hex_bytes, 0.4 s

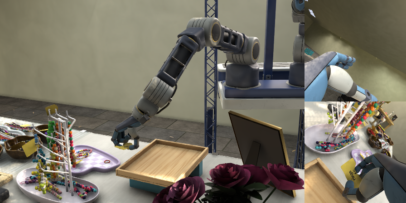R -102 468 1067, -3 100 -8, -93 0 36, 14, tips 14 20 90, 14 55 92, 5 37 61, -9 34 54. L 389 2 1095, -89 -15 -43, -46 34 82, 81, tips 13 10 103, 18 -89 104, 3 -89 105, -11 -90 102. Camera 583, -1 28 96, 100 4 0

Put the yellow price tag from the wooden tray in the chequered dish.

5ECC577F581195D920DCC800800800800800800800800800800800800800801801800800800000800800800800800800800800800800800800
